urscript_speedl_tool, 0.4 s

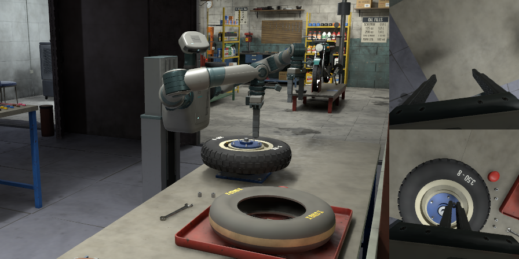R 254 408 1901, -1 100 0, -22 0 -98, 12. L 537 340 2481, 0 100 0, -62 -1 -79, 114. Base. Camera 1354, 0 20 98, 100 0 0

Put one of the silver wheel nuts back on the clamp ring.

speedl(in_tool([0.012, -0.017, 0.034, -0.02, 0.01, -0.15]), a=5) # right
rq_move(255) # right
speedl(in_tool([0.000, -0.001, 0.000, 0.00, 0.00, 0.00]), a=5) # left
rq_move(28) # left
set_base([0.000, 0.000, 0.000])
